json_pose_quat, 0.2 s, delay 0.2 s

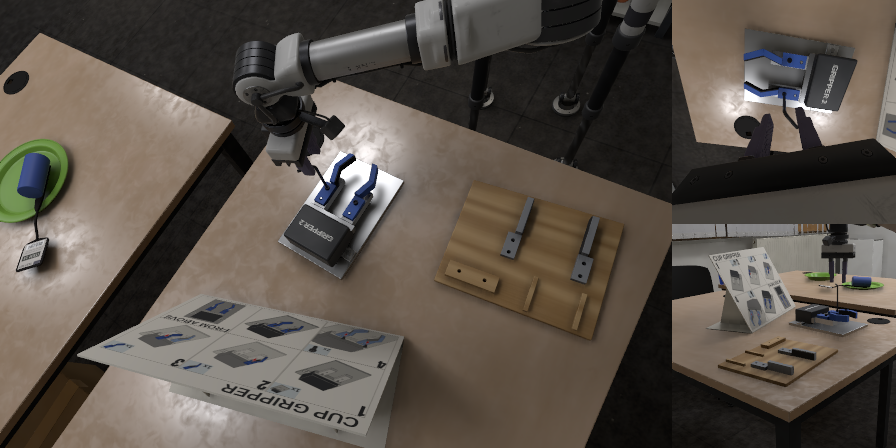R 681 -404 169, -2 4 -100, 100 6 -1, 32. Camera 1023 -122 821, -32 -28 -90, -25 94 -21
{"arm": {"position": [0.681, -0.404, 0.169], "rotation": [0.019, -0.687, -0.727, -0.009], "gripper": 0.032}}

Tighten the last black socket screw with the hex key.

{"arm": {"position": [0.681, -0.403, 0.150], "rotation": [0.012, -0.687, -0.726, -0.003]}}
